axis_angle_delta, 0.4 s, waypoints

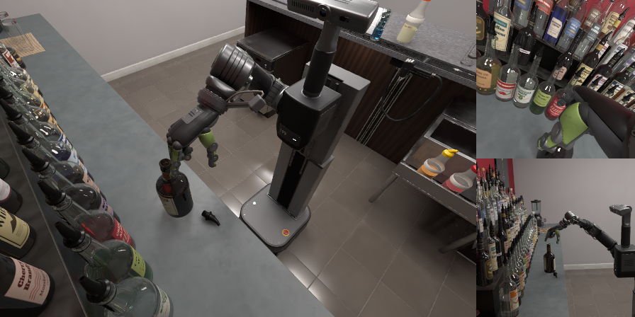R 587 54 263, 19 25 -95, 96 -23 13, 49, tips 16 5 114, 16 90 112, 6 50 71, -12 46 64, -25 44 58. Camera 723 324 650, -45 -45 -77, -73 68 3

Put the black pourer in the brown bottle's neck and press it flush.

position: -1.8 1.3 -9.0; rotation: -0.79 0.13 0.59 23.1; gripper: 3.5; thumb: 0.1 1.1 -0.1; index: 0.1 -1.2 0.1; middle: 0.0 0.0 0.0; ring: 0.0 0.0 -0.1; little: 0.0 0.0 0.0
